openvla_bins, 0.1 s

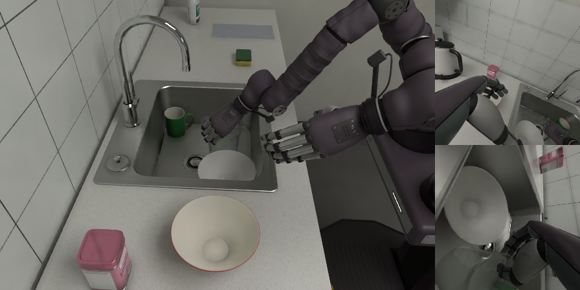R -5 -32 1135, -37 28 89, -63 62 -46, 16, tips 15 26 139, 21 57 141, 4 57 140, -12 57 136, -27 59 121. L 156 -37 688, -36 0 93, 85 -42 33, 114, tips 15 24 137, 21 -109 141, 4 -109 141, -13 -110 136, -28 -111 118. Camera 870, 1 -74 -67

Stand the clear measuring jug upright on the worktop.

128 128 128 128 128 128 26 128 129 128 128 128 128 128 127 128 128 127 128 128 127 128 128 128 128 128 128 128 255 128 128 128 128 128 128 128 128 128 128 128 128 128 128 128
